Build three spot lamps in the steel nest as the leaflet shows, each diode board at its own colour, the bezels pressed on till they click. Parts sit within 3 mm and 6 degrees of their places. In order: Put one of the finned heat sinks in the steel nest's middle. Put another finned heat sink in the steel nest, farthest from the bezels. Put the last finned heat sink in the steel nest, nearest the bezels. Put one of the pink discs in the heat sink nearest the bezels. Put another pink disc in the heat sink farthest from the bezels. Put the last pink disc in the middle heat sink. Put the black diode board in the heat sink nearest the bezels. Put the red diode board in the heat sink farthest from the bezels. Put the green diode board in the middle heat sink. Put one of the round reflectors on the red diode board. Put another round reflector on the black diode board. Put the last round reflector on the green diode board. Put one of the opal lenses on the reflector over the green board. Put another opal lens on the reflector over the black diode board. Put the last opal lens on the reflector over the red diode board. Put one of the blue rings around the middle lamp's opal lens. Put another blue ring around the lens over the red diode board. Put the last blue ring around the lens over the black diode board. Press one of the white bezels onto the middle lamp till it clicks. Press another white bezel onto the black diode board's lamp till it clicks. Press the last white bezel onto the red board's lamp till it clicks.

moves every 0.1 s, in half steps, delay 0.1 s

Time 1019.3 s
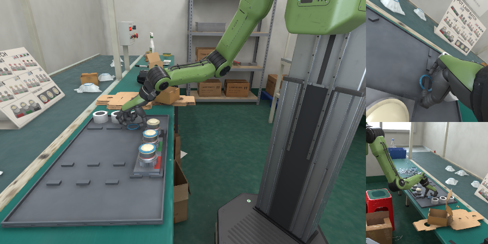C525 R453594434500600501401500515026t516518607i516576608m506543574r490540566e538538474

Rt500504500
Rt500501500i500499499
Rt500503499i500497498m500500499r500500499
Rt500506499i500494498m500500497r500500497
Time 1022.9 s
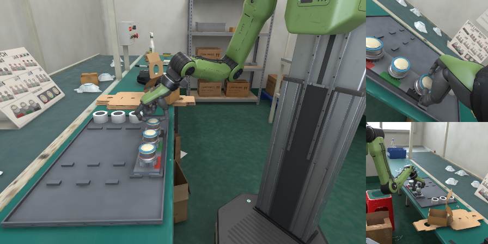C525 R475580418500600499400500491025t516519607i517575608m506544563r490542556e551542474

Rt500498500i500502500
Rt499497501i500503500
Rt499496502i499505502m500500502r500499502
Rm500499506r500499505
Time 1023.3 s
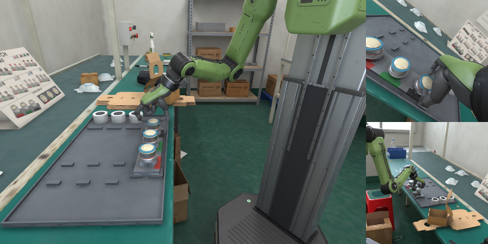C525 R475580418500600499400500491030t516516608i517578608m506544563r490542556e551542474

Rm500498507r500498506
Rm500499507r500499506
Rm500500505r500499505
Rm500501504
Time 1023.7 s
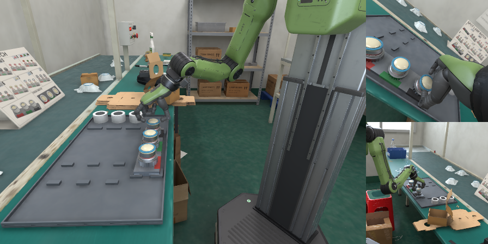C525 R475580418500600499400500491032t516514609i516579610m506543572r490540564e551542474

Rr500500502
hold
hold
R502480500502500500500
R502460500504500502500
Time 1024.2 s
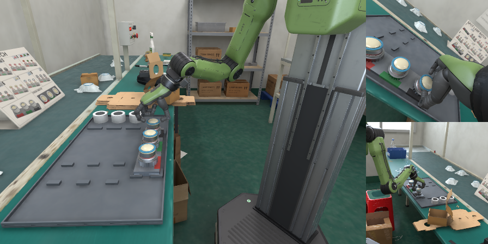C525 R475580418500600499400500491032t516514609i516579610m506544574r490540566e550542474

R500446498504500504500
R500448498
R500466500502500502500
hold
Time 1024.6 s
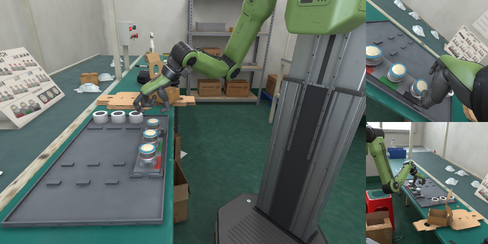C525 R475569418498600502400498491032t516514609i516579610m506544574r490540566e547541475

hold
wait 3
Rt500498504i500503505m500500504
Rt501491511i502512513m499503522
Rt502483514i503520514m498525542
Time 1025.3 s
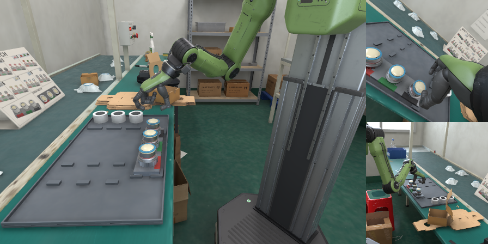C525 R475569418498600502400498491034t516513611i516582613m506543577r490540566e547541475

Rt498478510i507520508m499549544
Rt500484504i506510503m501557528
Rt499491500i505504500m502537508
Rt500496499i502502500m501519500
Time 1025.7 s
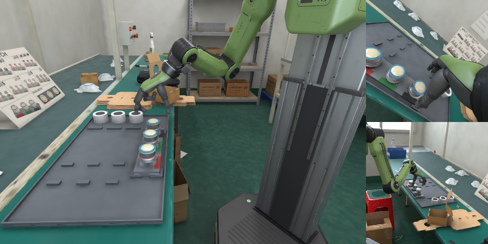C525 R475569418498600502400498491094t516490624i522604625m505595626r490540566e547541474

hold
hold
hold
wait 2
R475502515502508502500t500509501i500493501m500495500
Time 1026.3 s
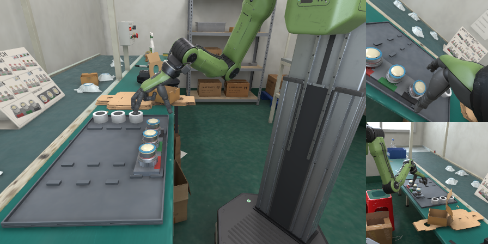C525 R475569418498600502400498491096t515487623i524606624m506606625r490540566e547541475

R448506529504514504500t500517501i500486501m500487500
R425508542504520504500i500486500
R415512549504524506500t500511500i500489500m500488500
R409510555502526506500i500495500m500495500
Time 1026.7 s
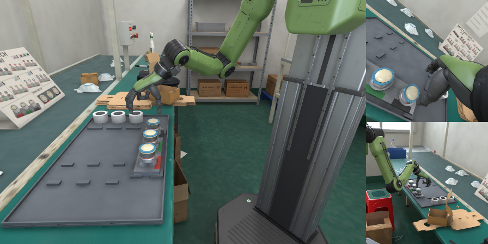C525 R464570425496600504400496502074t515503624i524591625m506594625r490540566e539538476

R408510557502526504500i500496500m500495500
R406510557502526504500t500504500i500498500m500499500
R406512557502526502500t500509500i500497500m500497500r500500499
R406514558500526502500t499500500i500499500r500500501
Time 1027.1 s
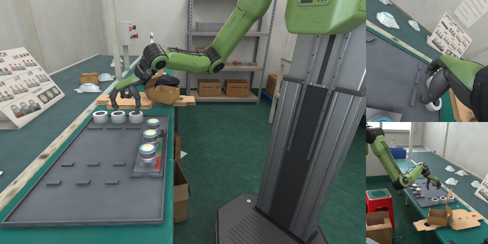C525 R444573436494600507402493521064t515508624i523586625m506589625r490540566e527533474

R406514558498526502500t500497500i500501500
R408516559496526500500i500501500r500500501
R412518557494524500500t500498500
R429522546494520500500
